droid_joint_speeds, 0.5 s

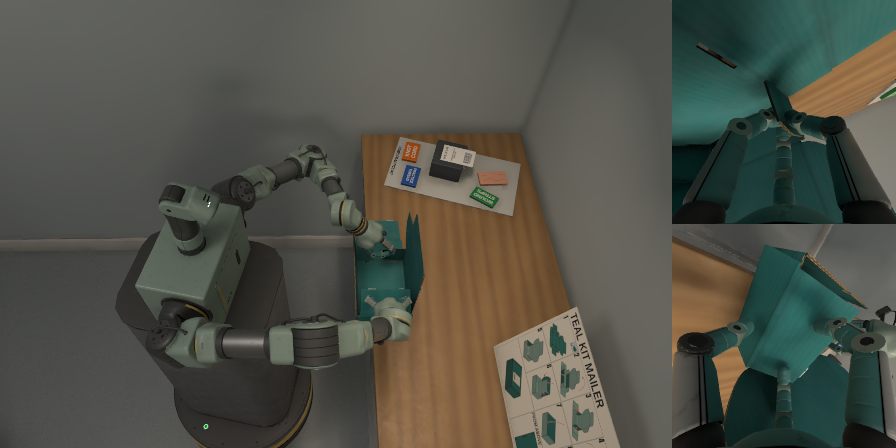R joints 116 1 -145 84 -3 39 79, 513 80 958, -10 57 -82, -14 80 58, 76, tips 0 -46 147, 40 23 147, -40 23 146. L joints 38 59 -45 133 67 -105 6, 491 306 908, 63 6 -77, -9 100 0, 0, tips 0 9 146, 5 -4 145, -5 -3 145. Torso joints 364. Base. Camera 509 -607 2356, -12 56 -82, 98 21 0

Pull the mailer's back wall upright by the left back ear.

[0.03, -0.18, -0.04, -0.06, -0.15, 0.04, 0.20, 0.46, 0.000, 0.000, 0.000, 0.000, 0.000, 0.000, 0.000, 0.000, 0.000, 0.00, 0.00, 0.00, 0.00, 0.00, 0.01, 0.00, 0.73, 0.000, 0.000, 0.000, 0.000, 0.000, 0.000, 0.000, 0.000, 0.000, -0.001, 0.000, 0.000, 0.000]
